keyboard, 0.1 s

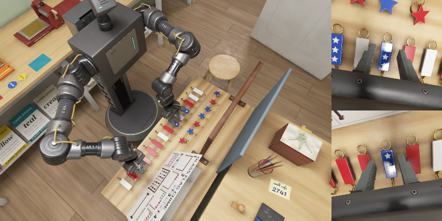R -157 1082 198, 19 97 -13, -57 0 -82, 42. L 43 1079 470, 30 92 -24, -64 0 -77, 42. Base. Camera 1143, -2 90 44, 100 2 0

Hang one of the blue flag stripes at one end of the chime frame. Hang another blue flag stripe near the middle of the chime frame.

R> s1 L> d1 f1
